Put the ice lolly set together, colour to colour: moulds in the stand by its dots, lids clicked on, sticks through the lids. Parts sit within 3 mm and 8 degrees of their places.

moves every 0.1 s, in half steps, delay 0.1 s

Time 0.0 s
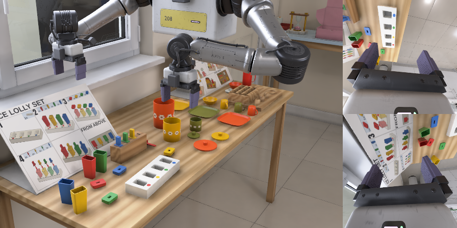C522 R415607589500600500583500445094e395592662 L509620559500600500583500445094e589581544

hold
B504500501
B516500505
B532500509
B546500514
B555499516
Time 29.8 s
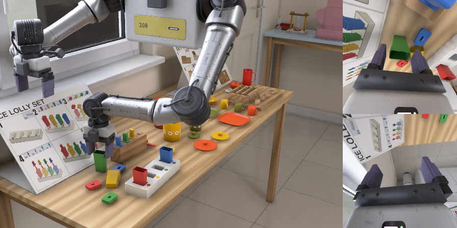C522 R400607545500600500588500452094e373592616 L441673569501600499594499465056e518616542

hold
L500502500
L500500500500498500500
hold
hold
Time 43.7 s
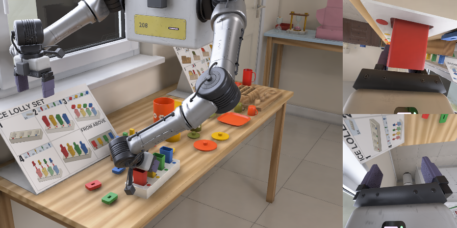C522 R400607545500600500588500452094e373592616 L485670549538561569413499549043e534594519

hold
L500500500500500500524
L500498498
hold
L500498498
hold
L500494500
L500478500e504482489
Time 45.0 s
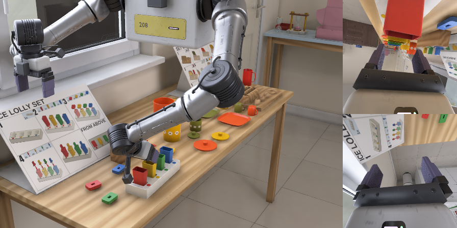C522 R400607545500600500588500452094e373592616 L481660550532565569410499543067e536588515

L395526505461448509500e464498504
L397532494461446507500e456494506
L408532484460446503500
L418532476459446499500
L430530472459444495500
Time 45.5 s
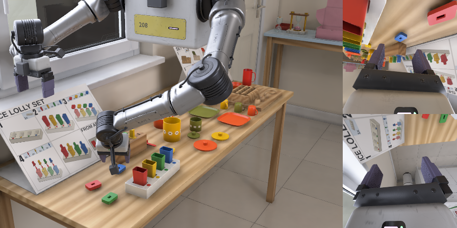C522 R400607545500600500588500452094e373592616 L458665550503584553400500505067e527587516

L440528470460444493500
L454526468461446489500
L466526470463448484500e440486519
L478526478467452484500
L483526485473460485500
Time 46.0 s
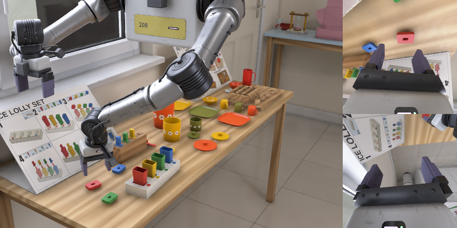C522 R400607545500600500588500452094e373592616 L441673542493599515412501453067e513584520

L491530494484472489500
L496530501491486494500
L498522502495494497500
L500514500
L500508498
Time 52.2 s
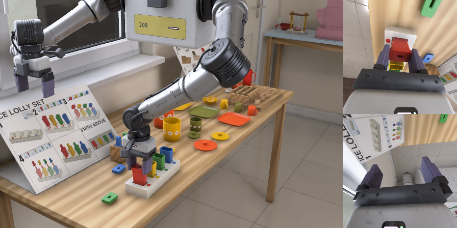C522 R400607545500600500588500452094e373592616 L478668536500600500413500550046e537572509

L500500498500500500510
L500498498500500500509
hold
L500498498
hold
L498496500
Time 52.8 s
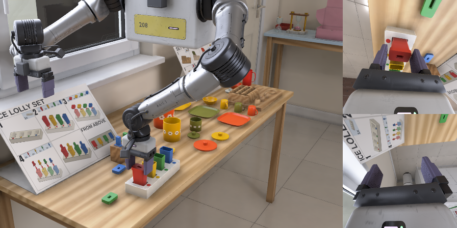C522 R400607545500600500588500452094e373592616 L478668536500600500413500550055e537572509

L496482499
L486468492
L459472473500502500500
L429488458500504500500
L412514451500504500500
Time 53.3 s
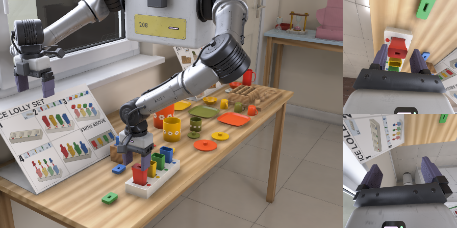C522 R400607545500600500588500452094e373592616 L476663535500600500413500550055e535569508

L412536451500504502500
L434560463
L459570477498502500500e453550531
L484564489498502500500e468540524
L495548495
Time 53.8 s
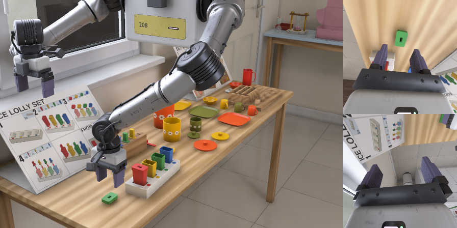C522 R399607545500600500588500452094e373592616 L456671523500600501415500552055e520577514

L500530498
L500516500
L500508500
hold
hold
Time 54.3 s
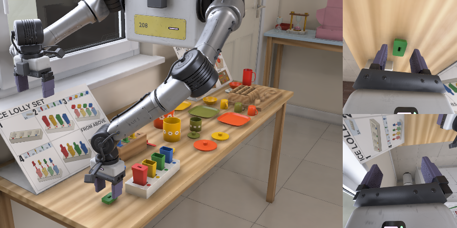C522 R400607545500600500588500452094e373592616 L455681522500600500415500553055e517582517

hold
hold
L502510502500500500487
L504520501
L502526502
L500524500
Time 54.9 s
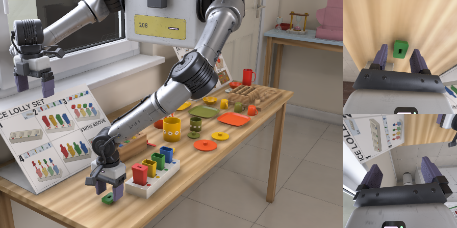C522 R400607545500600500588500452094e373592616 L455683523500600500415500553055e517584518

L500520500
L500514500
hold
L500502500
hold
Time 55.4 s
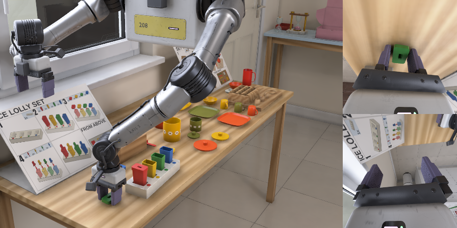C522 R400607545500600500588500452094e373592616 L455687523500600500415500553042e517587520

hold
L500500500500500500476
hold
L500500500
hold
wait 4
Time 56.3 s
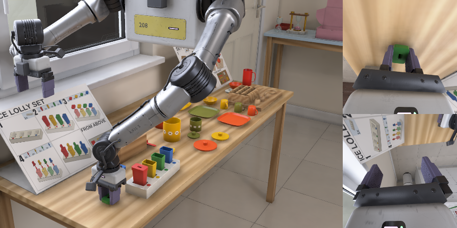C522 R400607545500600500588500452094e373592616 L455687523500600500415500553031e517587520

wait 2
L500480500500502500500
L500458500500506500500
L502432502500518500500
L508418509500534500500e519436468
L517418517500546500500e519430468
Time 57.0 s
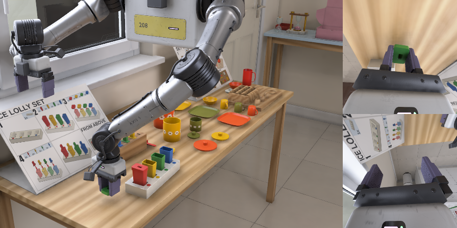C522 R400607545500600500588500452094e373592616 L455680523500600500419500558031e519581516

L525430524502554500500e520438474
L532442533502558498500e522444478
L538450542500560498500
L545462549500558500500
L550472552502558500500
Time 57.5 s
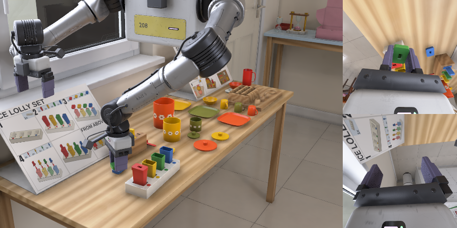C522 R399607545500600500588500452094e373593616 L463661531499600499459500591031e524566510

L554486553502558498500e533496492
L552492554500558498500e531506494
L553500556500558500500
L553502556500558500500
L553504556500558500500
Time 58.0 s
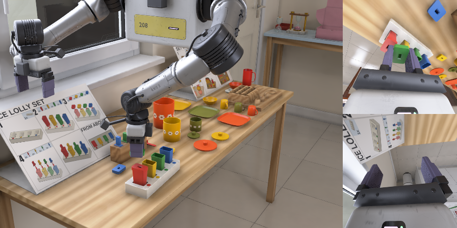C522 R400607545500600500588500452094e373592616 L477658545499600500511500599031e531563507

L553506556500554500500
L552510554500542500500
L547514548500530498500
L533518535502516498500
L518520521502506500500
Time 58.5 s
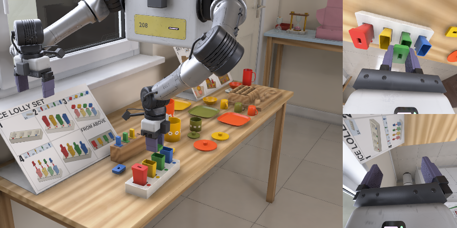C522 R400607545500600500588500452094e373592616 L489660557499600500546501589031e531564508

L508516509500502500500
L505512503
hold
hold
hold
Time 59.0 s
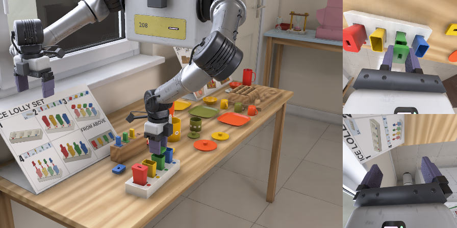C522 R400607545500600500588500452094e373592616 L492663560500600500549500587031e531568508

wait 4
L500512500500498500500
L500524500500496500500
L500528500
L500524500
L500516500
L500514500
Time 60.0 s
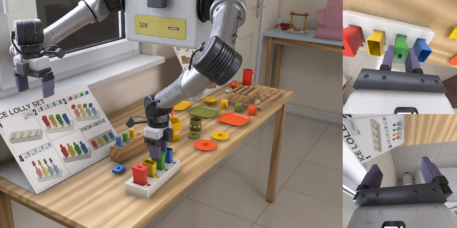C522 R400607545500600500588500452094e373592616 L492668560500600500548500588031e531571509

L500508500
L500504500
hold
hold
L500500498500500500525
L500498498
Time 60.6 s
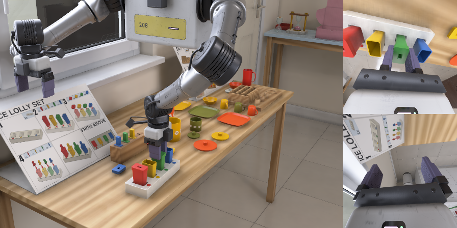C522 R400607545500600500588500452094e373592616 L492668560500600500548500588031e531571509

hold
hold
hold
L498496498
L500484502
L502472510
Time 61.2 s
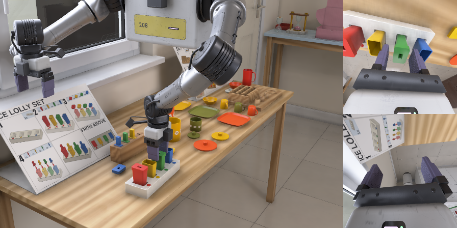C522 R400607545500600500588500452094e373592616 L492667560500600500548500588055e531571509

L509472537
L516482568500498500500
L521494594500494500500e487560521
L522502602500492500500e504592532
L525510603500492500500e501602540
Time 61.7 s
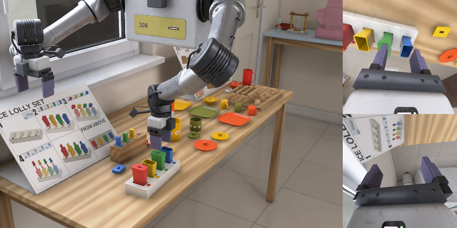C522 R400607545500600500588500452094e373592616 L494662570500600500547500588056e529574511

L527518603500492500500e503608550
L521532596500492500500e507608560
L519548584500492500500e511600563
L515560560e525584559
L509562537500498500500e531562545
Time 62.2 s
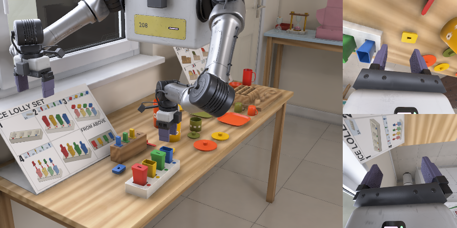C522 R400607545500600500588500452094e373592616 L500669598500600500540500592056e531602524

L505550515500498500500e523536528
L501534504
L500522498
L500512500
L500506500
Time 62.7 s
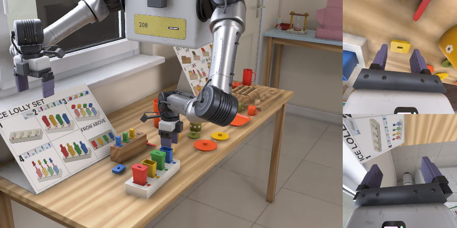C522 R400607545500600500588500452094e373592616 L502680603500600500538500592056e535611531

hold
hold
hold
hold
L500510500500498500503
L498520500
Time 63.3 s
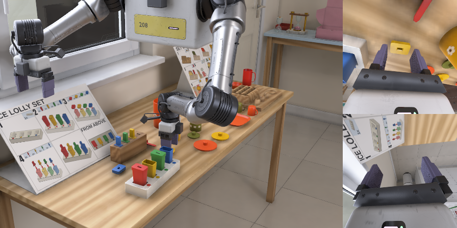C522 R400607545500600500588500452094e373592616 L502681603500600500538500592056e535611532

L498524500
L500522500
L502518500
L500514500
L500508502
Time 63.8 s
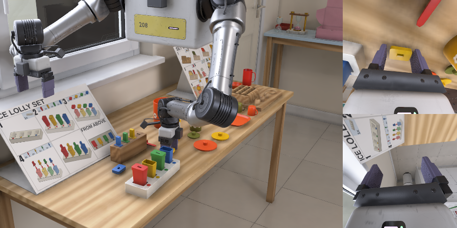C522 R400607545500600500588500452094e373592616 L501687602500600500538500593059e535613533

hold
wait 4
L500500500500500500476
hold
hold
hold
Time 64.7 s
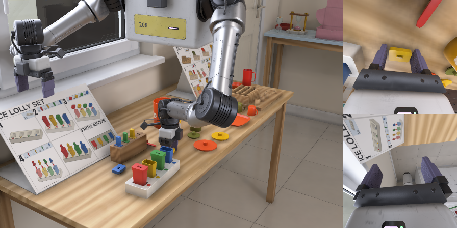C522 R400607545500600500588500452094e373592616 L501687603500600500538500593052e535613534

hold
hold
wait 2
L500478498500498500500
L499454494500494500500
L495428485500478500500
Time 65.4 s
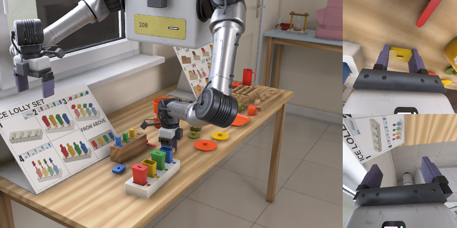C522 R400607545500600500588500452094e373592616 L501686603500600500537500593046e535613533

L491416475500462500500
L489418463500448500500
L485432452500442500500
L480450436500438500500e551480479
L479464427500438500500
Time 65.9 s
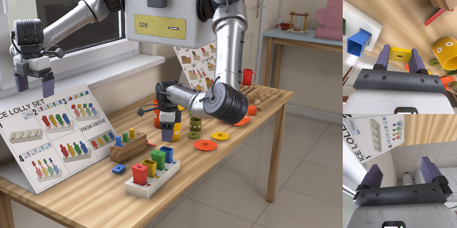C522 R400607545500600500588500452094e373592616 L499666595500600500503500600046e542607527

L478476421500438500500
L475486419500438500500
L475494419500438500500
L475498419500438500500
L475502417498438500500
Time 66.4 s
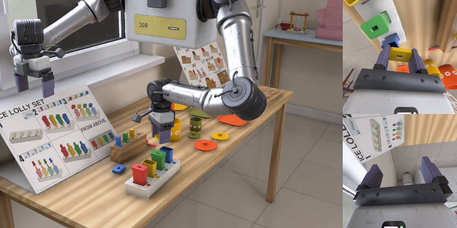C522 R400607545500600500588500452094e373592616 L493661575500600500449500586046e554601522

L475502417498440500500
L475502419500450500500
L476504425500464500500
L481506440500478500500
L487508460
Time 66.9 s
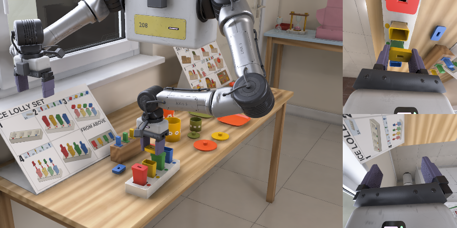C522 R400607545500600500588500452094e373592616 L487661556500600500417500555046e559598521

L494510479498498502500
L499510492
L500506498500500500500
hold
hold
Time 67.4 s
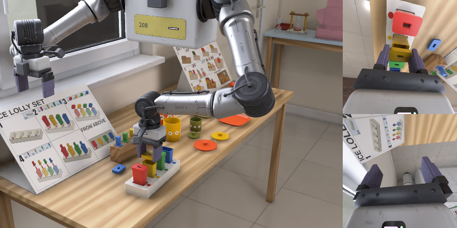C522 R400607545500600500588500452094e373592616 L485663548500600500413500549046e560598520

hold
hold
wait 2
L500512502
L500522502
L500526502
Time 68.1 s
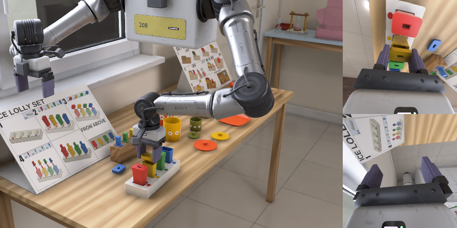C522 R400607545500600500588500452094e373592616 L485665548500600500413500549046e559598520

L500524500
L502518500
L502512500
L500506500
L500502500
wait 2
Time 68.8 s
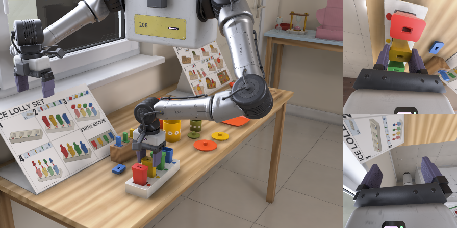C522 R400607545500600500588500452094e373592616 L485668548500600500413500549046e559600522

L500500498500500500510
L500498498500500500509
hold
L500498498
hold
L498496500
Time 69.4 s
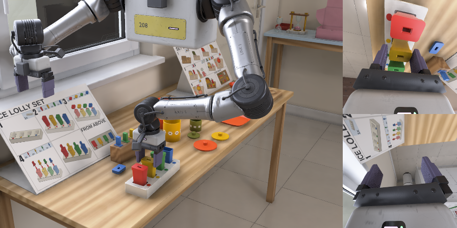C522 R400607545500600500588500452094e373592616 L485668548500600500413500549055e559600521

L496482503
L489470508
L466470524
L439478544
L417490560
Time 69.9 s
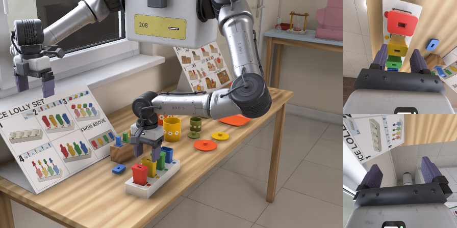C522 R400607545500600500588500452094e373592616 L482663550500600500413500549055e556599521

L412504563500498500500
L417528560
L428550552
L450566538
L471570521
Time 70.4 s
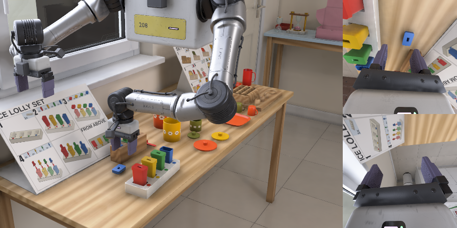C522 R399607545500600500588500452094e373592616 L463665564500600500413500549055e533607528

L491558508
L498540500
L500524498
L498514500
L500506500500498500500
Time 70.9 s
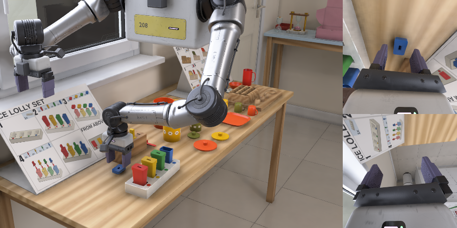C522 R400607545500600500588500452094e373592616 L457680568500600500413500549055e528612534

hold
hold
L500500500
hold
hold
L500512500500502500487
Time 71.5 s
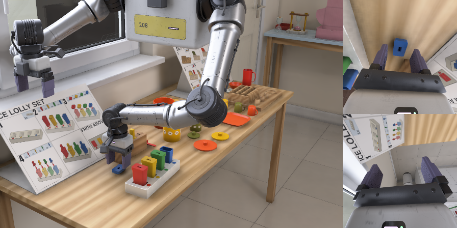C522 R400607545500600500588500452094e373592616 L457681568500600500412500548055e528613535

L502522500
L502526502
L500524500
L500518500
L500514500
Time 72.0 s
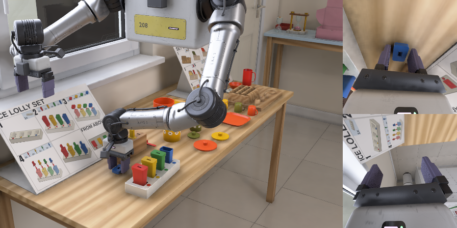C522 R400607545500600500588500452094e373592616 L457686568500600500413500549043e528614536

hold
L500502500
hold
hold
L500500500500500500476
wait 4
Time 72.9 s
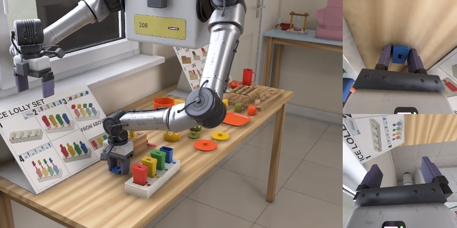C522 R400607545500600500588500452094e373592616 L457687568500600500413500549042e528615537

hold
hold
hold
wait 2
L500478498500504500500
L502454498500510500500
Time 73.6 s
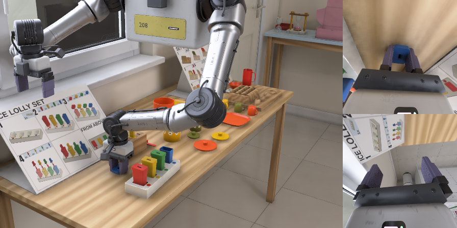C522 R400607545500600500588500452094e373592616 L457687568500600500413500549030e528615537

L506434499500526500500
L513428502500546500500
L521428502500558500500
L529438503500562500500
L540448505500564498500
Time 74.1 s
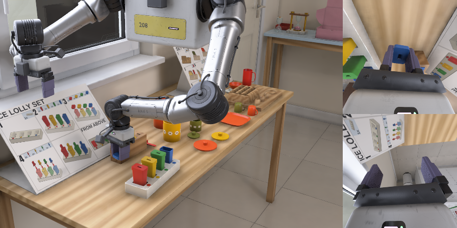C522 R399607545500600500588500452094e373592616 L459672568499600500431500572030e529606528

L548456506500566498500
L556468506502564498500
L562480507502564500500
L567490508500564500500
L567494508500564500500
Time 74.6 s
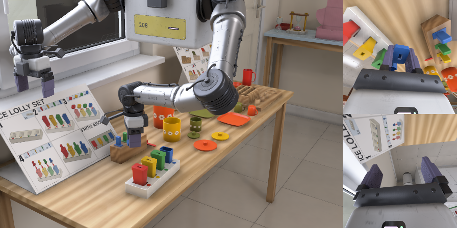C522 R400607545500600500588500452094e373592616 L472661570500600500482500598030e534595519

L566498506500564498500
L564502507500562498500e530478484
L566504506500554500500
L565506509502544500500
L554506506500528500500
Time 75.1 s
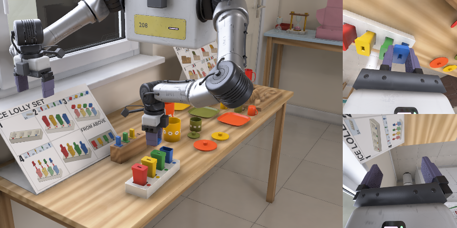C522 R399607545500600500588500452094e373592616 L490661571500600500537500593030e542588514

L538508505500514500500
L521510504
L508510501500500498500
L502506500
hold
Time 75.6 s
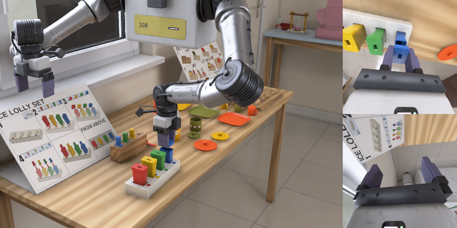C522 R400607545500600500588500452094e373592616 L499663573500600500549500587030e547587514

hold
hold
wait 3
L500512498
L498524498
L498526500
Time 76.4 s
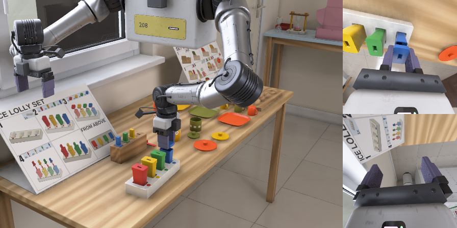C522 R400607545500600500588500452094e373592616 L499664573500600500549500587030e547588514

L500522500500498502500
L500518500
L502514498500500500500
L500508498
L500504498
